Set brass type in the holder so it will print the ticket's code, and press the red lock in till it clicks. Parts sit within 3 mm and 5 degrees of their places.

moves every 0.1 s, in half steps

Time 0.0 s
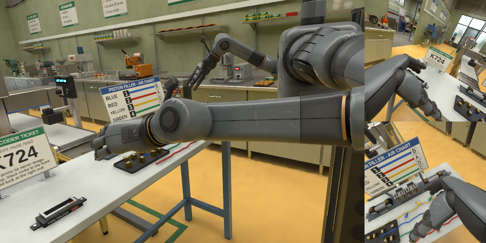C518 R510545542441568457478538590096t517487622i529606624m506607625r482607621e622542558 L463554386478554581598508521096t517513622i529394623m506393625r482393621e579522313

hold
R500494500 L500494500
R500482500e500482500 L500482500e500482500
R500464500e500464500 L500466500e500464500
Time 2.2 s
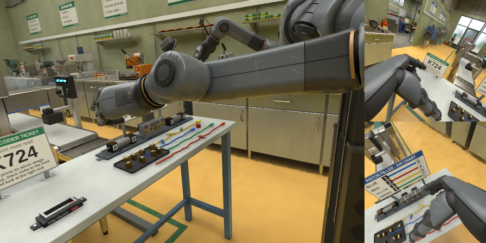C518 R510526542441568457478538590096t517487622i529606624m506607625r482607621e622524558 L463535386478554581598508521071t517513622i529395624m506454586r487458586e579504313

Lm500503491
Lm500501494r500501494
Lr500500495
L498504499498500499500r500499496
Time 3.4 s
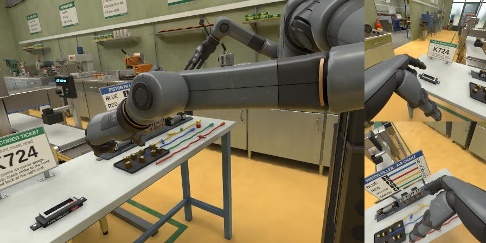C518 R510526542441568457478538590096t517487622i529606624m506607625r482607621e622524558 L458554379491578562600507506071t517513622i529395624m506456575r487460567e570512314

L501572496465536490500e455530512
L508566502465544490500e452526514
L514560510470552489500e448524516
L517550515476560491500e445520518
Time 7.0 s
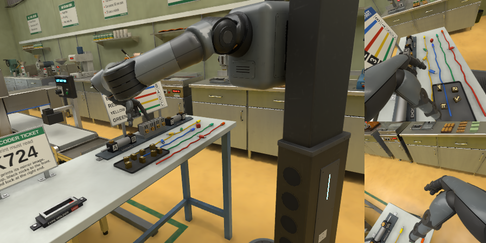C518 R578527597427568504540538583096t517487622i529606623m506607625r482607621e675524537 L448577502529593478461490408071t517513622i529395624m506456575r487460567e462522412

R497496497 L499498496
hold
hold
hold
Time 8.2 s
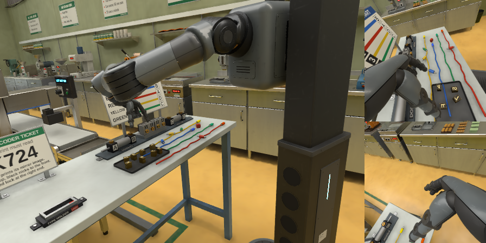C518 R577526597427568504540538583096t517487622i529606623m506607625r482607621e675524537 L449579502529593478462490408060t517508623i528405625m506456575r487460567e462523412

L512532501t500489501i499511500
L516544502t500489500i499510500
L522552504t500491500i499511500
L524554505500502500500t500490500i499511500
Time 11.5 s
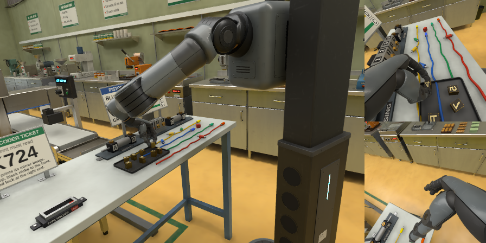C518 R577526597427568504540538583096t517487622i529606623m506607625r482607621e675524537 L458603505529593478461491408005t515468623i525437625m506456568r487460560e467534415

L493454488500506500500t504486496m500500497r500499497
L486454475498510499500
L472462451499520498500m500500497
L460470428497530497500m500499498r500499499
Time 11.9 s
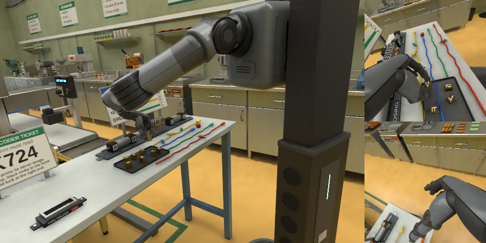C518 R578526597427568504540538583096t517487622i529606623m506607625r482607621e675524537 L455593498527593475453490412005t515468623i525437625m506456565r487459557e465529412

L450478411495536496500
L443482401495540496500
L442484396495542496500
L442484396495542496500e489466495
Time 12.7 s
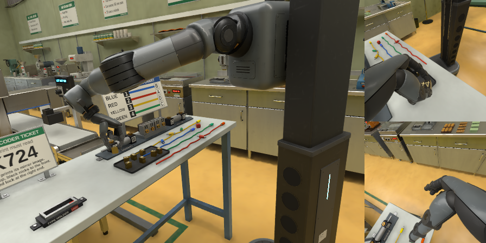C518 R577526597427568504540538583096t517487622i529606623m506607625r482607621e675524537 L430586454509591459411488456005t515468623i525437625m506455564r487458557e462516407

L443500392500544500500e494460492
L443506392502544501500e496460491
L443508392504542501500t505485496r500499500
L446510391504542499500
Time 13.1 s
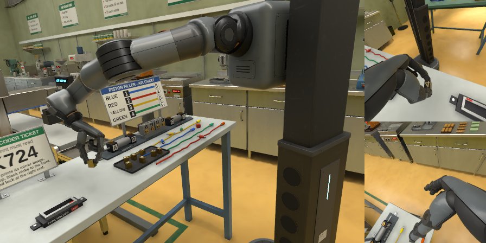C518 R577526597427568504540538583096t517487622i529606623m506607625r482607621e675524537 L418587430495592460402489486005t516468623i525437625m506455564r487458557e462509404

L444510389502542499500
L444510390502542499500
L447512400502540499500
L454516412502534499500
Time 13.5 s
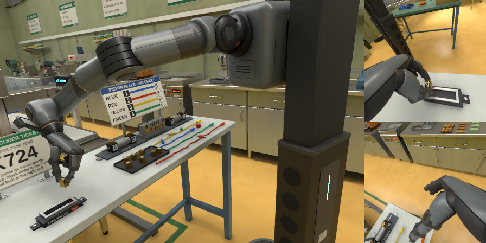C518 R577526596427568504540538584096t517487622i529606623m506607625r482607621e675524537 L405589407485593466402491516005t517468624i525436625m506455564r486457557e463508402

L466526436502526501500
L480530459500516500500
L491526481500508500500
L497518495
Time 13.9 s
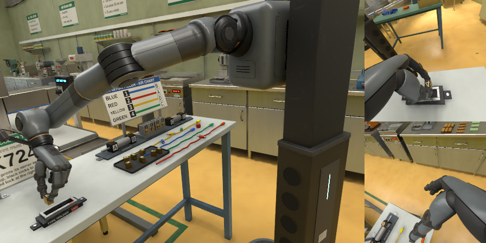C518 R577526596427568504540538583096t517487622i529606623m506607625r482607621e675524537 L400595397482594470405491529005t517468624i525436625m506455564r486457557e463513403

L500508500
hold
hold
L500500500
L498504499499500502500
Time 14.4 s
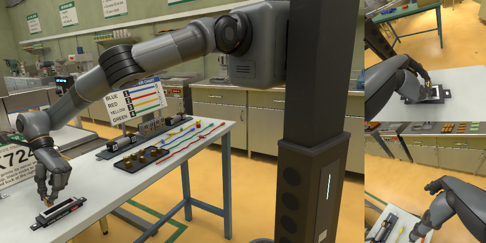C518 R577526596427568504540538583096t517487622i529606623m506607625r482607621e675524537 L400596397481593470405491529005t517468624i525436625m506455564r486457557e463513404

L498508499
L498508499
L496510501
L496510501499502502500
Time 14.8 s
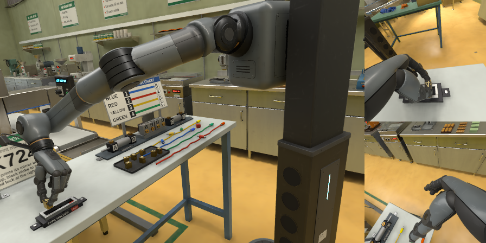C518 R577526596427568504540538583096t517487622i529606623m506607625r482607621e675524537 L399598397481593470405490529005t517468624i525436625m506455564r486457557e463515405

L496510499
L497508497
L496510501
L498510501
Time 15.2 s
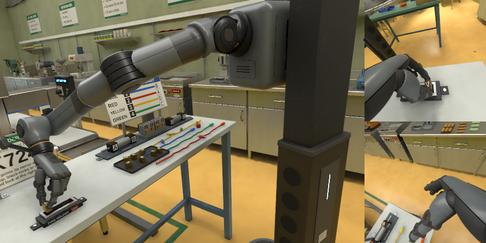C518 R577526596427568504540538583096t517487622i529606623m506607625r482607621e675524537 L398600397480593470405489530005t517468624i525436625m506455564r486457557e463517407

L500510500
L499510498499502502500
L499510498
L501510498500502500500
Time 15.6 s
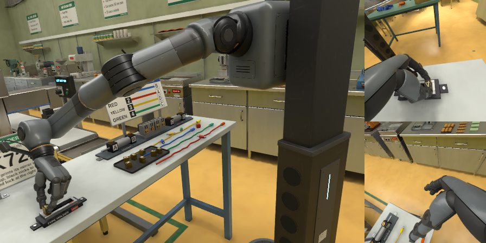C518 R577526597427568504540538583096t517487622i529606623m506607625r482607621e675524537 L398603397479593469406489531005t517468624i525436625m506455564r486457557e463519407

L499508498t502489497i499512496
L498504499500502500500t501496499i500504499
Lt500501500i500499500
Lt500501500i500499500
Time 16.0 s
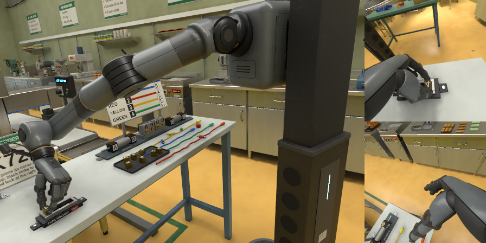C518 R578526597427568504540538583096t517487622i529606623m506607625r482607621e675524537 L398604397479593470406489532007t517469624i525436625m506455564r486457557e463520408

Lt500501500i500498500
Lt500502500i500497500
Lt501507499i501493500m500500502r500501501
Lt501509499i501491500m500501505r500501505
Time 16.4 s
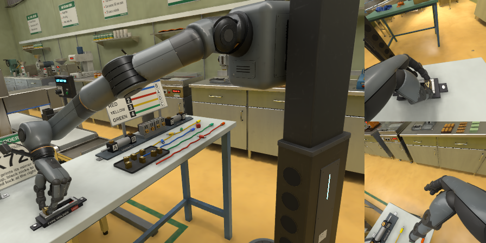C518 R577526597427568504540538583096t517487622i529606623m506607625r482607621e675524537 L398604397479593470406489532011t516472624i525434624m506455564r486457557e463520408

Lt500506500i501490501m500502507r500503507
Li500497500m500501507r500502507
Li500502500m500500506r500501505
Lr500500503
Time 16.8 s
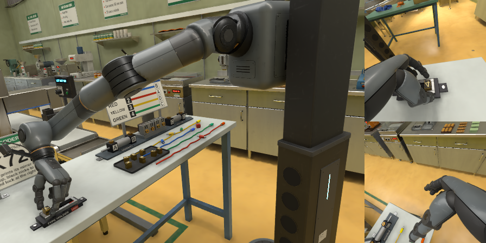C518 R577526596427568504540538583096t517487622i529606623m506607625r482607621e675524537 L398604397479593470406489532020t517479624i526427625m506457572r487460565e463520408

hold
Lm500500501
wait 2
L500496500
L500488500
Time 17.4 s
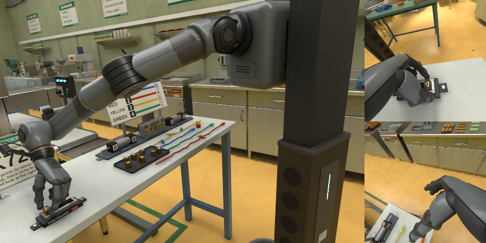C518 R577526597427568504540538583096t517487622i529606623m506607625r482607621e675524537 L398604397479593470406489532019t517479624i526429625m506456575r487460566e463520408

L503480503500498500500
L506474510500496500500
L513470527498490499500
L520468545498484501500
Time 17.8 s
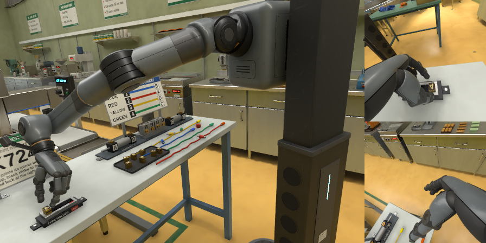C518 R577526596427568504540538584096t517487622i529606623m506607625r482607621e675524537 L399598399480593468405489529019t517479624i526429625m506456575r487460566e463516405

L529474566498476501500
L538480586496470501500
L544488602496464501500e493504517
L546492609496460501500e494510521
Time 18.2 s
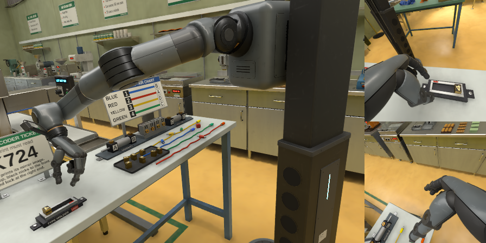C518 R577526596427568504540538583096t517487622i529606623m506607625r482607621e675524537 L407594417486591462401488508019t517479624i526429625m506456575r487460566e462514406

L547494611498460499500e493518525
L549498612500460500500
L549502612500460500500
L547504611502458499500
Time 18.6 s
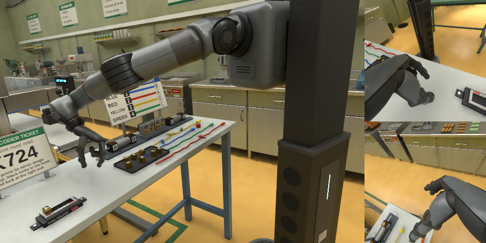C518 R577526597427568504540538583096t517487622i529606623m506607625r482607621e675524537 L418593442498591458403487478019t517479624i526429625m506456575r487460566e461519412

L548508609506458500500
L547510605508460500500
L542514593506464500500
L537518581506470500500
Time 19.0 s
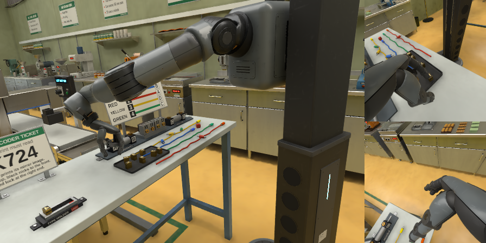C518 R577526597427568504540538583096t517487622i529606623m506607625r482607621e675524537 L429595465510592462414489450019t517479624i526429625m506456575r487460566e462524416

L528518564506476500500
L517516542504484501500
L510514522502492501500
L504510507502496501500
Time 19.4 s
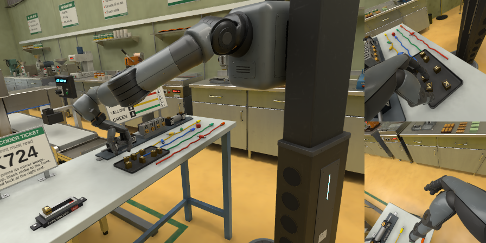C518 R577526597427568504540538583096t517487622i529606623m506607625r482607621e675524537 L433598475514593466421490439019t517479624i526429625m506456575r487460566e462528418

L501506502
hold
hold
hold
L502504499
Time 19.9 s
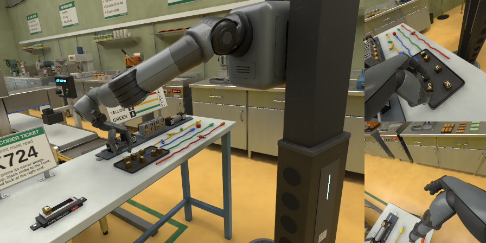C518 R577526597427568504540538583096t517487622i529606623m506607625r482607621e675524537 L433599476514593467422490438019t517479624i526429625m506456575r487460566e463528418

L504508499
L507516498
L507522498
L504524499e501504504
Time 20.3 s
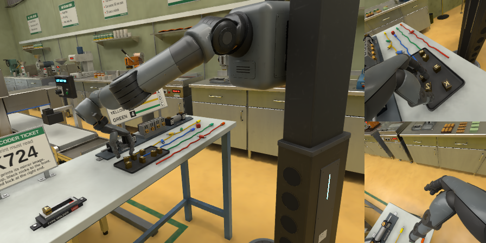C518 R577526597427568504540538583096t517487622i529606623m506607625r482607621e675524537 L435603475515593467422490438019t517479624i526429625m506456575r487460566e463530418

L502522501t500497500i500502500
L502516501t500495500i499507500
L502510501t500495500i499509500
L500506500t500495500i499504500
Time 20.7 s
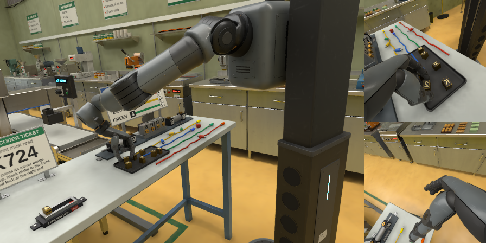C518 R577526597427568504540538583096t517487622i529606623m506607625r482607621e675524537 L435606475515593467422490438012t517475624i525435625m506456575r487460566e463531419

Lt500496500i499504500
Lt500496500
Lt500498499
Lt501492498i500507498m500500498r500500499
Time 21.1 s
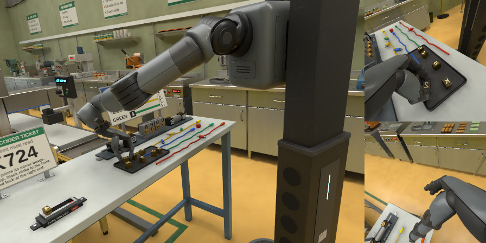C518 R577526597427568504540538583096t517487622i529606623m506607625r482607621e675524537 L435607475514593467422490438008t517472624i525437625m506456575r487460566e463531419

Lt501487496i499513495m500500497r500500497
L501498498t502485496i499514495
L501492498t502485496i499514495m500500497r500500497
L500484500t503485496i499514495m500500497r500500497
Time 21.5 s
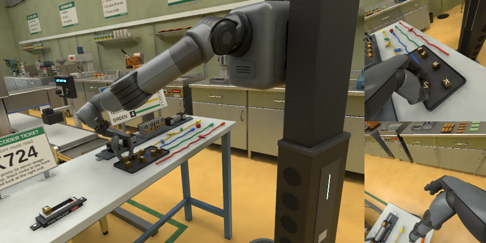C518 R577526597427568504540538583096t517487622i529606623m506607625r482607621e675524537 L435606475514593467422490438006t515470623i525439624m506456571r487460563e463531418

L499470502m500500497
L498458499m500500497r500500497
L496452491500494500500
L491454481500484500500m500500497r500499497
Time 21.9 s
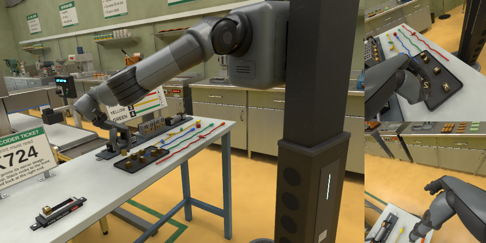C518 R577526597427568504540538583096t517487622i529606623m506607625r482607621e675524537 L434597474515593468424490436006t515470623i525439624m506456568r487460560e463527415

L481464463500470500500
L472474446501456498500t504485496m500500497r500499498
L465482432501446498500
L463486425500440500500
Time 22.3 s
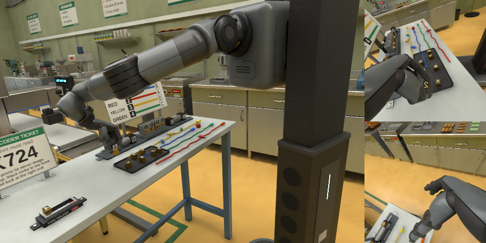C518 R577526597427568504540538583096t517487622i529606623m506607625r482607621e675524537 L428591462526593475451491413006t516470623i525438624m506456564r487459557e465520403

L462488423500438500500m500499499r500499499e524454436
L462488423500438500500
L464488423498440499500
L466488424498440499500
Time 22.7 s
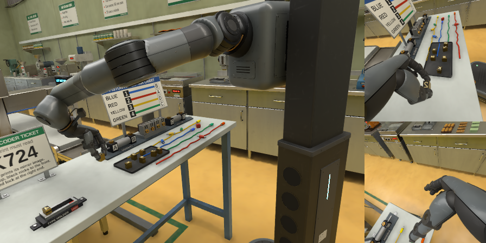C518 R577526597427568504540538583096t517487622i529606623m506607625r482607621e674524537 L420588445535593490496490401006t516470623i525438624m506455564r486458556e471511390

L466492422500438500500
L466496422500438500500
L466500422500440500500
L466504422500440500500e535484466
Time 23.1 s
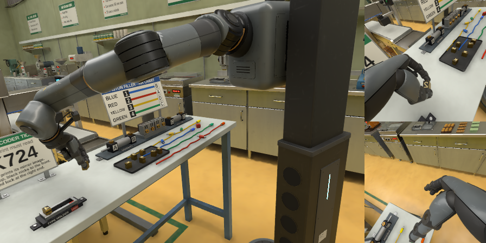C518 R577526596427568504540538583096t517487622i529606623m506607625r482607621e675524537 L413588429536593507542491410006t516470623i525438624m506455564r486458556e480507380

L468508422498440501500
L468508422498438501500
L470506423500438500500
L472506423500440500500e536504475
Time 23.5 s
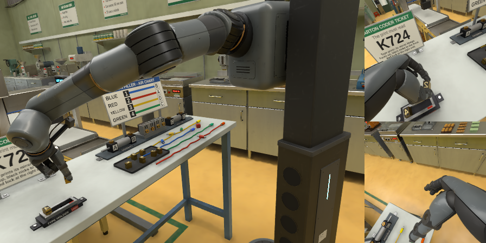C518 R577526597427568504540538583096t517487622i529606623m506607625r482607621e675524537 L406589412529593522579490439006t516470623i525438624m506455564r486458556e487504374

L472512430499444502500e535516479
L476516439499452502500e532524484
L483524456498464499500e523528492
L491528474498478499500e511522499
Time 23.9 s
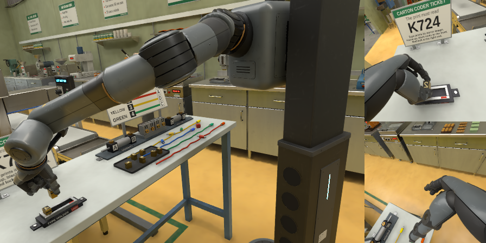C518 R577526596427568504540538583096t517487622i529606623m506607625r482607621e675524537 L401593400520593530594490468006t516470623i525438624m506455564r486458556e494509370

L496526491499490502500e499512502
L499520498e497508503
Le499506502
hold
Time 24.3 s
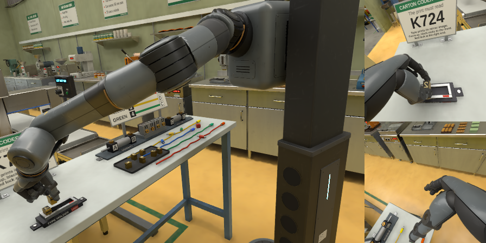C518 R577526597427568504540538583096t517487622i529606623m506607625r482607621e675524537 L400597399519593531595491471006t516470623i525438624m506455564r486458556e494511371

hold
hold
L499500502
L500502500
L501506498498498499500
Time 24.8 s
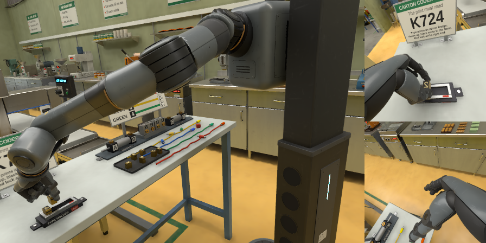C518 R577526597427568504540538583096t517487622i529606623m506607625r482607621e675524537 L400597399518593531595491470006t516470623i525438624m506455564r486458556e494511371

L501510498
L500510500
L501510498500498500500t505485496i499515495
L499510498
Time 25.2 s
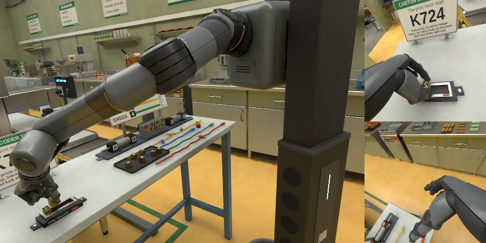C518 R577526597427568504540538583096t517487622i529606623m506607625r482607621e675524537 L400599399518594530595490472006t516470623i525438624m506455564r486458556e494512371

L499510498498498499500
L501510498
L500510500
L500512500
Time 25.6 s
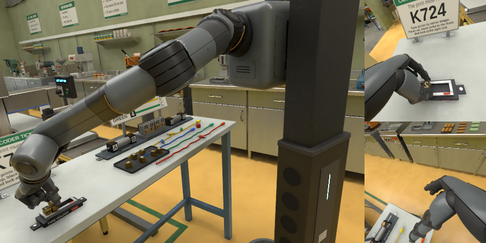C518 R577526597427568504540538583096t517487622i529606623m506607625r482607621e675524537 L400602398518594530596490473006t517470623i525438625m506455564r486458556e493514372

L498510499
L499510498500502500500
L501510498t501491498i499509497
L500500500500500500500t500498500i500501500
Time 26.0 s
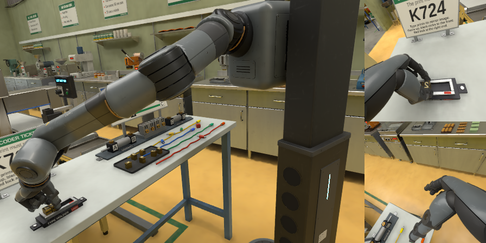C518 R577526597427568504540538583096t517487622i529606623m506607625r482607621e675524537 L400604398518594530595490472007t517471624i525439625m506455564r486458556e493516373

Lt501500500i500499500
Lt501501500i500498500
Lt500501500i500497500
Lt500502499i500497500
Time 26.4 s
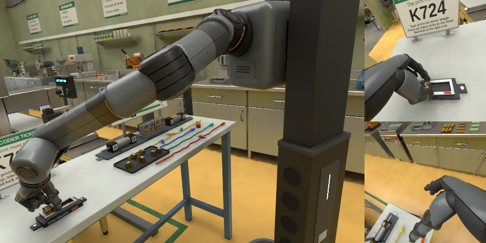C518 R577526597427568504540538583096t517487622i529606623m506607625r482607621e675524537 L400603398518594530596490472010t517473624i525437625m506455564r486458556e493516373

Lt500506499i501492500m500501503r500501503
Lm500501507r500502506
Lt500504500m500502507r500502508
Lm500500506
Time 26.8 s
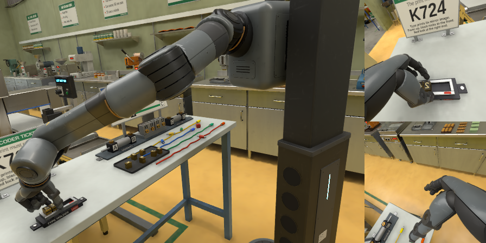C518 R577526597427568504540538583096t517487622i529606623m506607625r482607621e675524537 L400604398518594530596490472018t517478623i526430625m506457569r487460562e493516373

Lm500499505r500500504
hold
Lt500499500r500500502
Lm500500501
hold
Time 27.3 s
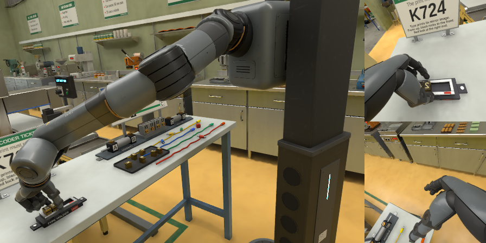C518 R577526597427568504540538583096t517487622i529606623m506607625r482607621e675524537 L400604398518594530596490472019t517478623i526429625m506456575r487460567e493516373

hold
L500496500
L500490500
L501482502500502500500
L504476507500506500500
